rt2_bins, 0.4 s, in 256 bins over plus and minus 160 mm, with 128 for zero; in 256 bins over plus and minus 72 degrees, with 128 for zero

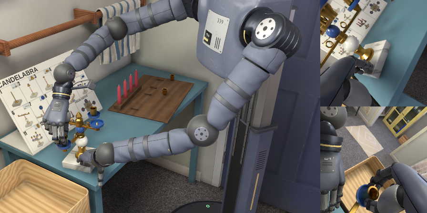R 622 -106 182, 0 -1 -100, 51 86 -1, 20, tips 15 29 124, 23 63 125, 6 63 125, -10 40 61, -21 40 55. L 534 -66 32, 12 -16 -98, -9 98 -17, 96, tips 15 12 123, 21 -106 124, 4 -107 125, -13 -107 122, -28 -104 102. Base. Camera 735 935 882, -36 -79 -49, -91 40 3

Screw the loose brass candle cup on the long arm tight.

0 128 129 128 128 128 77 243 128 125 129 128 129 128 128 129 128 128 128 126 127 128 126 128 128 128 128 128 128 0 128 128 128 128 128 128 128 128 128 128 128 128 128 128 128 128 128 128
